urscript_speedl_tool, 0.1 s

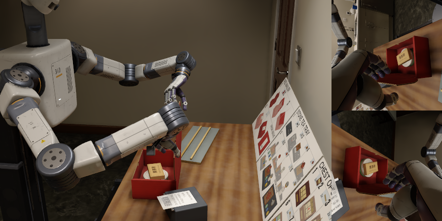R 2 553 1101, 39 83 40, -72 0 69, 42, tips 15 18 124, 21 75 125, 4 75 125, -13 76 122, -28 78 110. L 42 553 1492, 30 82 -48, 85 0 53, 42, tips 15 -18 125, 21 -75 125, 4 -75 125, -12 -76 122, -27 -78 109. Base. Camera 786, -1 35 94, 100 2 0

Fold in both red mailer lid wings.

speedl(in_tool([0.008, 0.030, 0.111, 0.00, -0.04, -0.01]), a=5) # right
rq_move(160) # right
set_thumb([0.001, 0.017, -0.001]) # right
set_index([0.000, -0.015, 0.000]) # right
set_middle([0.000, -0.012, 0.004]) # right
set_ring([0.000, 0.000, 0.000]) # right
set_little([0.000, 0.000, 0.000]) # right
speedl(in_tool([0.007, -0.032, 0.115, 0.00, 0.00, 0.00]), a=5) # left
rq_move(162) # left
set_thumb([0.000, -0.021, -0.006]) # left
set_index([0.000, 0.020, -0.005]) # left
set_middle([0.000, 0.016, -0.005]) # left
set_ring([0.000, 0.000, 0.000]) # left
set_little([0.000, 0.000, 0.000]) # left
set_base([0.000, 0.000, 0.00])
